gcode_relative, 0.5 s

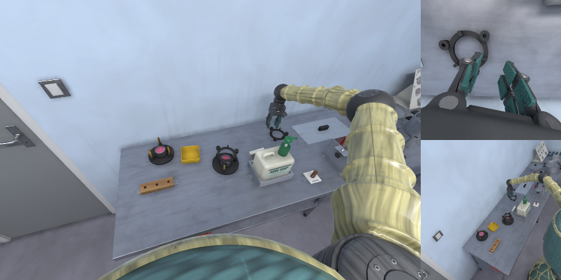R 820 -699 100, -1 0 -100, 32 95 -1, 42. Base. Head -20 46. Camera 126 -29 848, 66 -23 -71, -34 -94 0

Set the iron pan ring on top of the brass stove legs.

G91 G1 X-1.4 Y-17.7 Z-38.1 A0.2 B-0.3 C-0.5 S42.0
